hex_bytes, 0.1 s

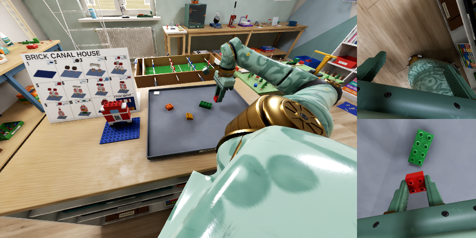R 201 356 494, 0 100 0, -15 0 99, 30. L -352 564 -143, 0 100 0, 53 0 85, 110. Base. Head -58 46. Camera 1230, 0 72 69, 100 0 0

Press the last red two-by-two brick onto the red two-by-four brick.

9507E97B6800800800D3F800800800800800800000800800800800800
